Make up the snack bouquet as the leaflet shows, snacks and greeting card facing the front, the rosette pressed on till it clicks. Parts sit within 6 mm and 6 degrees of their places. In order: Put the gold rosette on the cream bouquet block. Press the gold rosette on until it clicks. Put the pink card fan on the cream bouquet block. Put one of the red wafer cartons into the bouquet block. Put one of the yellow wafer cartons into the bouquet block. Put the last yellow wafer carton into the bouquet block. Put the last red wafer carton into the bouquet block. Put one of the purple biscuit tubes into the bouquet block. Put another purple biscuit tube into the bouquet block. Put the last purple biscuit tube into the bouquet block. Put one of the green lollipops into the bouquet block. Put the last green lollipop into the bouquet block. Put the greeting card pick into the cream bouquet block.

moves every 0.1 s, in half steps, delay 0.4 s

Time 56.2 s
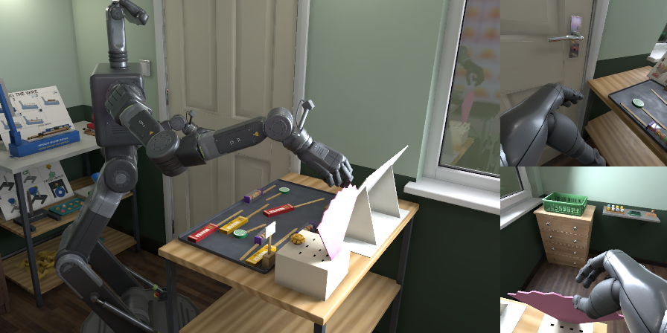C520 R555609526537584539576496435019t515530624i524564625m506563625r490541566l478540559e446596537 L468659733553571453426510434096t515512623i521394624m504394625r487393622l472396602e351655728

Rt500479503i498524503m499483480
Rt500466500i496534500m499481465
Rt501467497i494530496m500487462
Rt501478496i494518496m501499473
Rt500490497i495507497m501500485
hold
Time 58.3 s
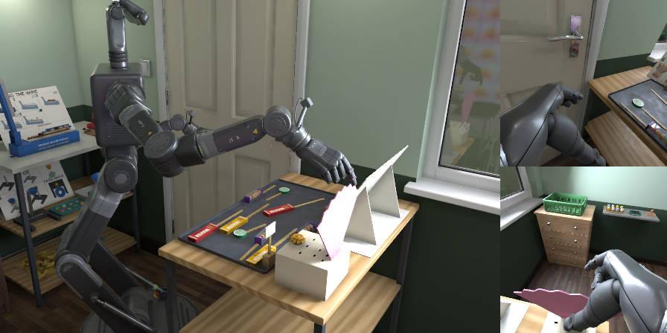C520 R554608530538584538575496434055t515498625i515594625m506543574r490541566l478540559e444596536 L468659733553571452426510434096t515512623i521394624m504394625r487393622l472396602e351655728

R470544608502506499500t500504500e492514500
R473552605502506500500e500530508
R476558603504506501500t500501500i500497500e509536515
R476562601504506501500t501508499i501490499m500500498r500500498l501500499e515548522
R477564599502506500500t500501500i500498500m501500500r500499500l501499500
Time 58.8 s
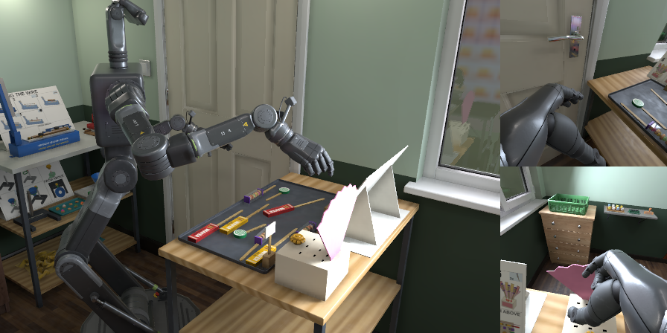C520 R547613555542584536572493431036t515511625i515580625m506543574r490541566l478540559e437596532 L468659733553571452426510434096t515512623i521394624m504394625r487393622l472396602e351655728

R479566600502506500500i500503500m500500501
R481564598502506500500m500500501r500500501
R483566599504506501500
R483566599502506500500
R483566599502506500500e523560564
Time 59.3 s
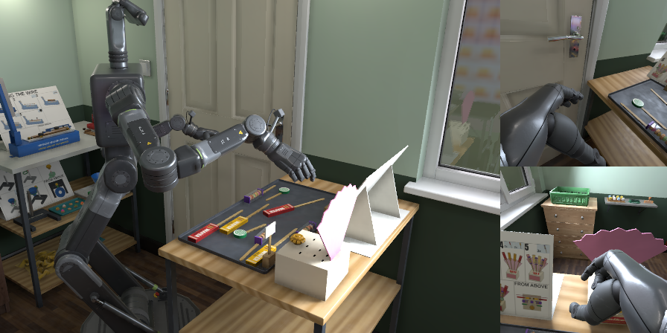C520 R541629580544583535568495427028t515516624i515575625m506543573r490540566l479539559e439607536 L468659733553571452426510434096t515512623i521394624m504394625r487393622l472396602e351655728

R485566599502506500500e520556567
R485564597502506500500e518556573
R485568599502506500500e515556578
R485568597502508500500e512552582
R488566596502508500500e507546584
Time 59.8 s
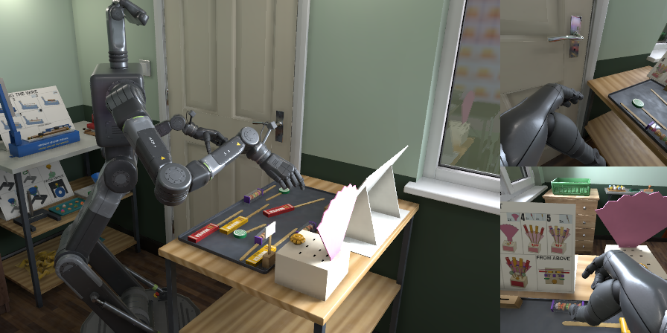C520 R536646605546582534563497423032t515514625i515579625m506543574r490540566l479539559e445624550 L468659733553571453426510434096t515512623i521394624m504394625r487393622l472396602e351655728

R487566598502508500500e505544586
R486568595502508500500e501538585
R485564589502506499500e500532581
R488552578502506499500
R491540558
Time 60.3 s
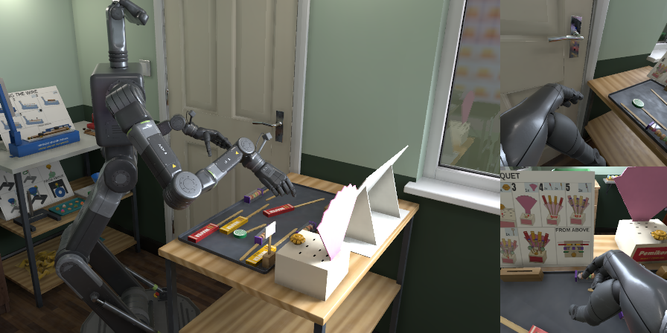C520 R533663630548582533559499419032t515514625i515579625m506543574r490540566l479539559e448637570 L468659734553571452426510433096t515512623i521394624m504394625r487393622l472396602e351655728

R495526536
R496512515500502500500
R499504506
hold
hold
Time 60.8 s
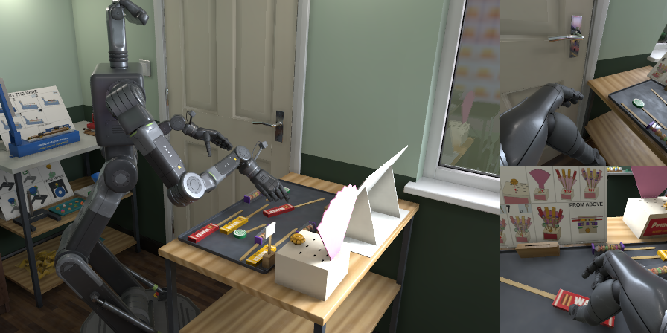C520 R530677649550581532554500416032t515514625i515579625m506543574r490540566l479539559e448645590 L468659734553571452426510433096t515512623i521394624m504394625r487393622l472396602e351655728

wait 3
R499500496
hold
R501500496
hold
hold
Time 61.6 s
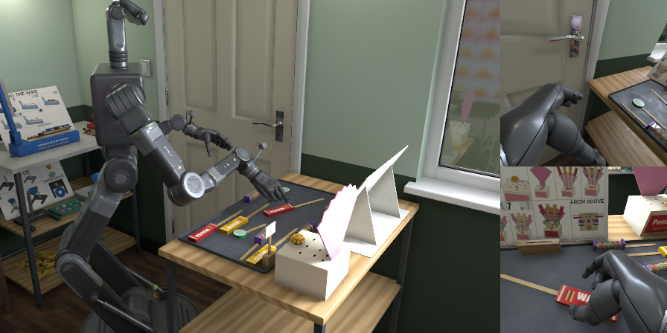C520 R530678651550581531554500416032t515514625i515579625m506543574r490540566l479539559e448646592 L468659734553571452426510434096t515512623i521394624m504394625r487393622l472396602e351655728

hold
R502508500
R503516503
R507530506502498500500
R510538509
R512542509
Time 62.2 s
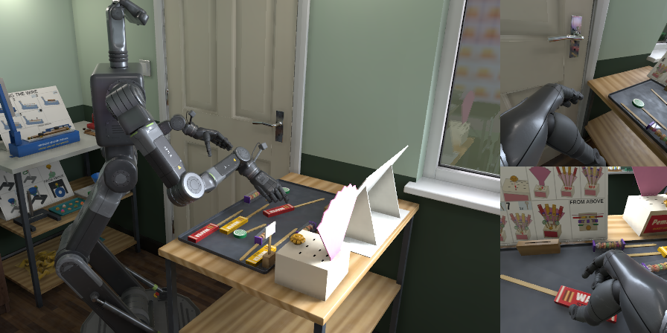C520 R530678650550581531554500416032t515514625i515579625m506543574r490540566l479539559e448646592 L468659734553571452426510434096t515512623i521394624m504394625r487393622l472396602e351655728

R511534507
R507524504
R505514503e507496506
hold
hold
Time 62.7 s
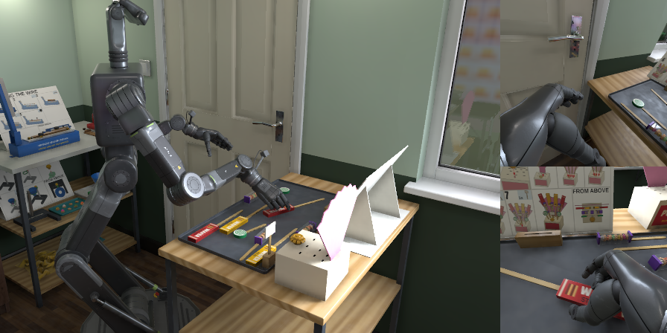C520 R532687652549581532554500416032t515514625i515579625m506543574r490540566l479539559e447646595 L468659734553571452426510433096t515512623i521394624m504394625r487393622l472396602e351655728

hold
Rt500506500i500495500
hold
Rt500506500i500495500
R500500498t500505500i500496500
Rt500504500i500496500
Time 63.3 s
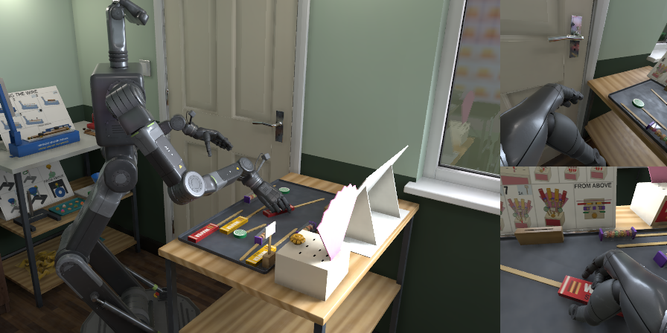C520 R533690653549581532554500416032t515514625i515579625m506543574r490540566l479539559e448646596 L468659734553571452426510434096t515512623i521394624m504394625r487393622l472396602e351655728

Rt500505500i500496500
Rt499505499i499496500
Rt499502499i500499500
Rt499504499i500496499m500500498r500500498l500501499
Rt500504499m500500497r500500497l500501498
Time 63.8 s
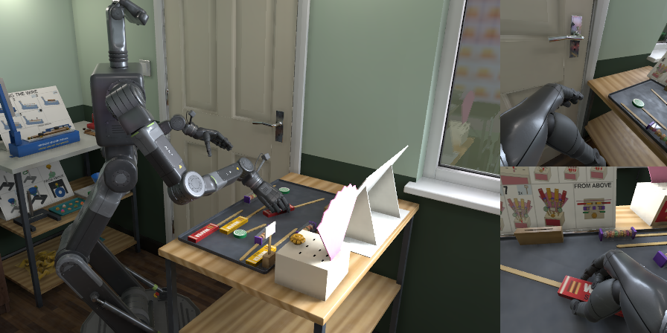C520 R533690653549581533554500416020t516522625i515572625m506543574r490540566l479539559e448646596 L468659734553570452426510434096t515512623i521394624m504394625r487393622l472396602e351655728

R500498500t500505499m500500497r500500497l500500498
R500494500m500500497r500500497l500500498
R500482500l500501498
R500468498i501496500m500500498r500501498
R500456500
R500448500
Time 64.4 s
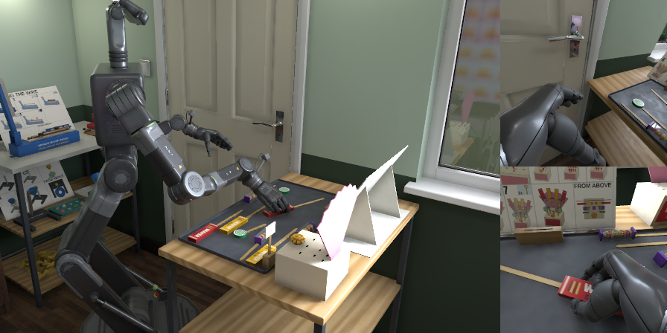C520 R533690652549581532554500416019t515523624i515571625m506543571r490540564l479539557e448646596 L468659734553570452426510434096t515512623i521394624m504394625r487393622l472396602e351655728

R502450500
R502460499
R500476498
hold
hold
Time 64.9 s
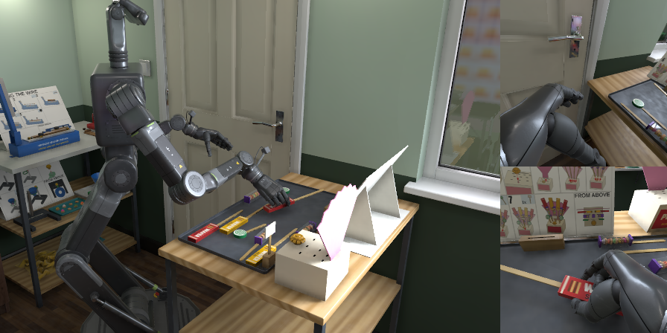C520 R533682653549581533554500416019t515524624i515571626m506543569r490541561l478540555e449645595 L468659734553571452426510434096t515512623i521394624m504394625r487393622l472396602e351655728

hold
R503494495496496501500
R507486489491492502500
R512476478485488502500e519480474
R514468469481482503500
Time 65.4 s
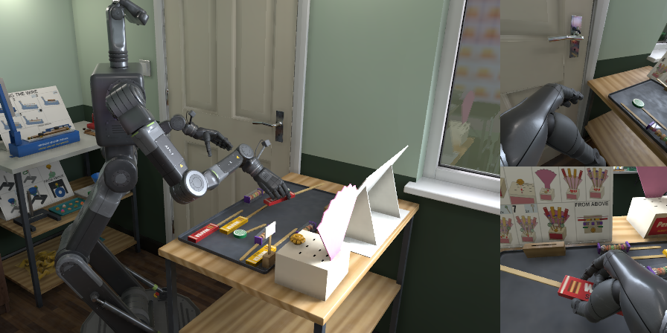C520 R533676652549581532554500416019t515524624i515571626m506543569r490541561l478540555e450645594 L468659734553571452426510434096t515512623i521394624m504394625r487393622l472396602e351655728

R518460461476476504500
R519456457472474505500
R520456455470474505500
R520458455470474505500t501503500i500495499
R522456456472472505500
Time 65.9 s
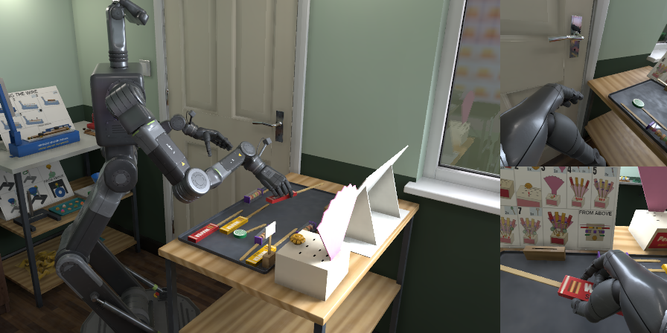C520 R535672648546584528561493421019t515524624i515571626m506543569r490541561l478540555e453641590 L468659734553570452426510434096t515512623i521394624m504394625r487393622l472396602e351655728

R521456458472472505500
R520456455472472505500
R520456455470472505500e517454457
R520456455470474505500e515452456
R519458457472474505500
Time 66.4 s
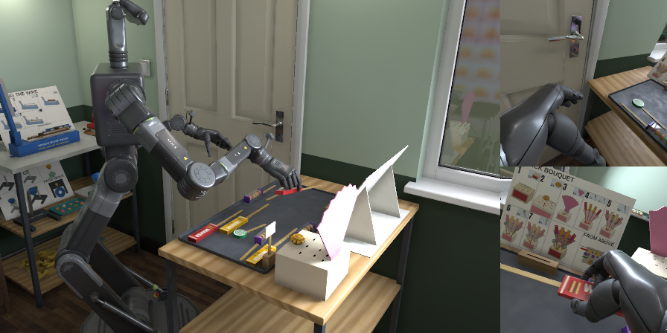C520 R540662637536592516578479441019t516523624i515571625m506543569r490541561l478540555e458633579 L468659734553571452426510434096t515512623i521394624m504394625r487393622l472396602e351655728

R519458457472472503500
R521458458472472503500
R522458456472472505500
R520458455472474505500
R520456455472472503500
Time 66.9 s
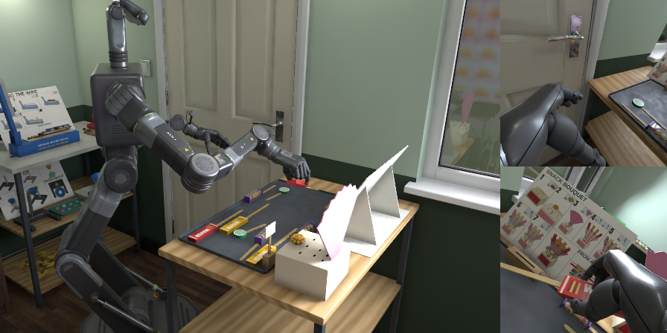C520 R545651625530595499590471468019t516523625i515571625m506543569r490541561l478540555e462621568 L468659734553571452426510434096t515512623i521394624m504394625r487393622l472396602e351655728

R520456455472472503500
R520456455472472503500
R519456457470474503500
R519458457470474503500
R522456456470472503500
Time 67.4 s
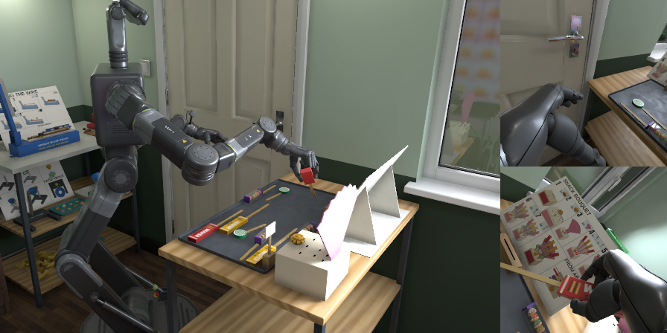C520 R550641613529594482596471499019t516523625i515571625m506543569r490541561l478540555e463611560 L468659733553571452426510434096t515512623i521394624m504394625r487393622l472396602e351655728

R520458455472472503500
R520458455472472503500
R520462455472472503500
R520462454470472503500e496462483
R518466453470472503500e496466484
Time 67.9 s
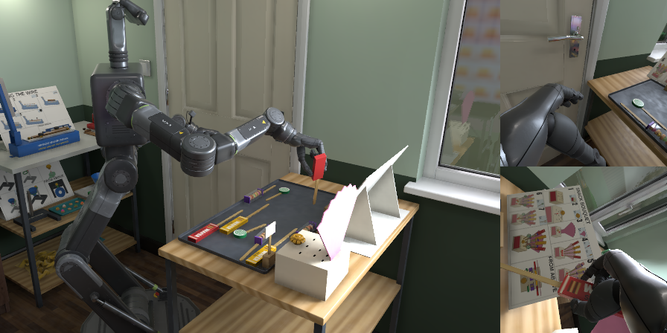C520 R555630601532588466593477529019t516523625i515571625m506543569r490541561l478540555e462602554 L468659733553571452426510434096t515512623i521394624m504394625r487393622l472396602e351655728

R518468453470472503500
R516472454472472503500
R516472453472474503500t499505499
R516476453470474503500
R516480453471472501500
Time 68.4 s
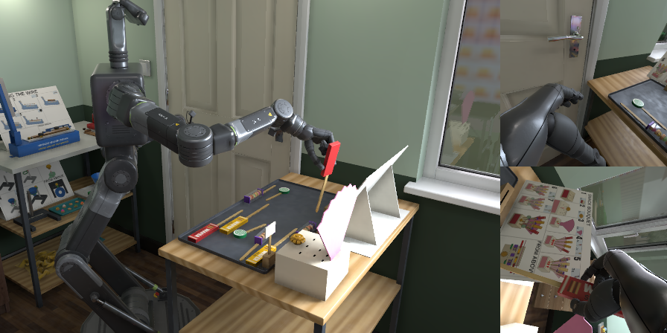C520 R560620588540579453583491555019t516523625i515571625m506543569r490541561l478540555e461594549 L468659733553571452426510434096t515512623i521394624m504394625r487393622l472396602e351655728

R514484452470472503500
R513488450470474503500
R512496454473476501500
R510502459479480501500
R508512469485486502500
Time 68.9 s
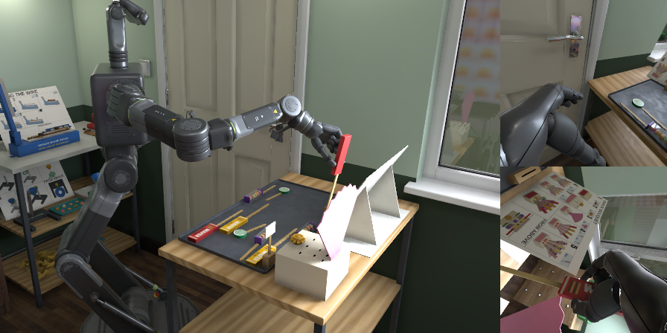C520 R565614575550568446567509573019t515523624i515571625m506543569r490541561l478540555e459589547 L468659733553571452426510434096t515512623i521394624m504394625r487393622l472396602e351655728

R504516478489490501500
R501518488
R500512494
hold
hold
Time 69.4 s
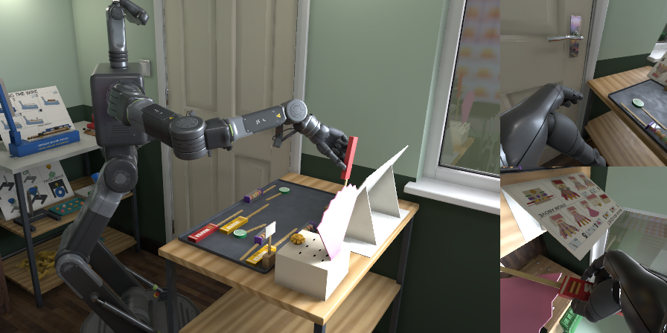C520 R569613564559557443552527581019t515523624i515571625m506543569r490541561l478540555e458587545 L468659733553571452426510434096t515512623i521394624m504394625r487393622l472396602e351655728

R500498502
hold
hold
hold
R499498504
R499496506
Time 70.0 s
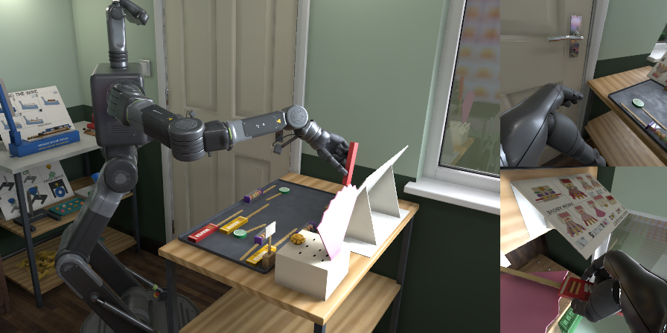C520 R569617561560556443550529582019t515523624i515571625m506543569r490541561l478540555e457588544 L468659733553571452426510434096t515512623i521394624m504394625r487393622l472396602e351655728

hold
R499496506
Rt501504499
hold
hold
R498502500
